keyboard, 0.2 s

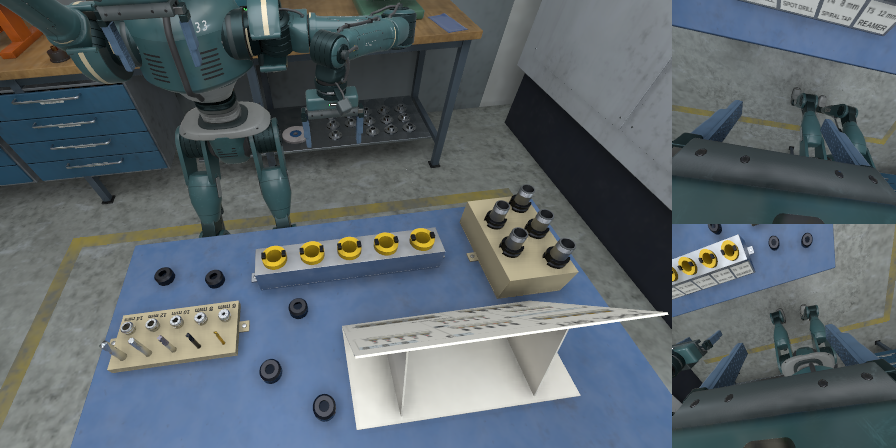R -318 258 605, 0 100 0, -100 0 -9, 110. L -20 485 674, 1 100 0, -100 1 -9, 110. Base. Camera 690, -2 77 64, 100 3 0

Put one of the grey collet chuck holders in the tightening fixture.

B 6 9 0.1
